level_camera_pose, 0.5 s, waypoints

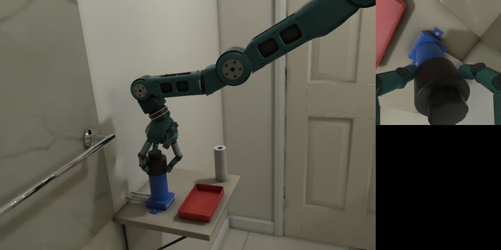R -134 475 975, -25 97 7, -92 -26 28, 61, tips 0 -39 152, 34 19 152, -33 19 152. Base. Camera 618, -3 34 94, 100 8 0
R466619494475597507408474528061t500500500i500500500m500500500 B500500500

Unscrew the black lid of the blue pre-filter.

R466618494482596480438474426047t500527491i466480483m533481484
